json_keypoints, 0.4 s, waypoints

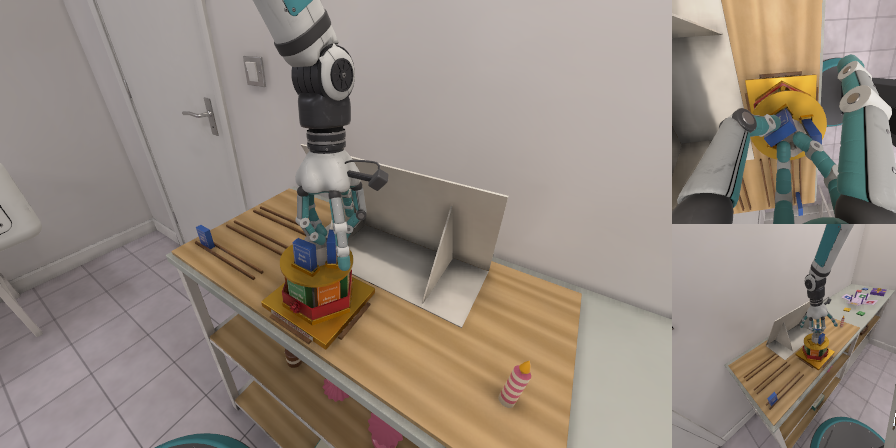R 473 -225 188, -10 -8 -99, -45 90 -3, 23, tips 0 -20 146, 92 -30 144, 12 15 146, -12 15 146, -92 -30 144. Base. Camera 107 -462 497, 71 44 -55, 52 -86 -2
{"arm": {"points": [484.5, -216.0, 306.6, 482.3, -244.7, 188.1, 463.0, -205.9, 187.0], "thumb": [0.0, -20.4, 146.3], "index": [92.1, -29.7, 144.1], "middle": [11.8, 15.5, 146.2], "ring": [-11.7, 15.3, 146.4], "little": [-92.0, -29.8, 143.7]}, "base": [0.0, 0.0, 0.000]}

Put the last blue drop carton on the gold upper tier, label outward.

{"arm": {"points": [478.9, -186.4, 354.1, 478.7, -225.2, 235.8, 456.6, -163.0, 233.9], "thumb": [0.0, -31.1, 146.2], "index": [111.4, -36.0, 130.2], "middle": [18.6, 25.6, 146.2], "ring": [-18.5, 24.9, 146.5], "little": [-111.4, -36.6, 130.5]}, "base": [0.2, 0.0, 0.000]}
